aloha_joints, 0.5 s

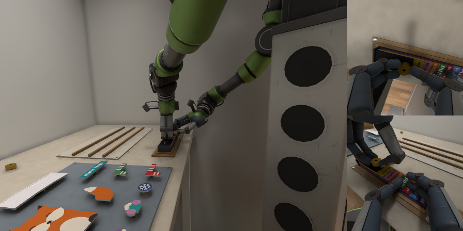R joints -15 -3 58 62 -86 -28, 337 62 33, 24 88 -42, 97 -19 16, 7, tips 0 -13 146, 12 11 147, -12 11 147. L joints -19 -29 103 17 -40 152, 280 132 31, -6 4 -100, 79 -61 -7, 16, tips 0 17 129, 12 -17 130, -12 -16 130. Torso joints 841. Base. Camera -231 466 218, 80 -57 -17, -58 -81 -3
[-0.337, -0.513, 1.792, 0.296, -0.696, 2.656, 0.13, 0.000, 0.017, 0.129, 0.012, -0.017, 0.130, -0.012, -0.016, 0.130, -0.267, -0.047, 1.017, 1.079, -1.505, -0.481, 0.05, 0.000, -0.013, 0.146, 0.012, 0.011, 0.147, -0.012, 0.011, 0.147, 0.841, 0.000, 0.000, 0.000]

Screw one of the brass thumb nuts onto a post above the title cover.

[-0.243, -0.488, 1.780, 0.555, -0.899, 2.097, 0.01, 0.000, 0.011, 0.127, 0.012, -0.011, 0.127, -0.012, -0.012, 0.128, -0.269, -0.042, 1.004, 1.078, -1.503, -0.477, 0.05, 0.000, -0.013, 0.146, 0.012, 0.010, 0.146, -0.012, 0.011, 0.148, 0.841, 0.000, 0.000, 0.000]
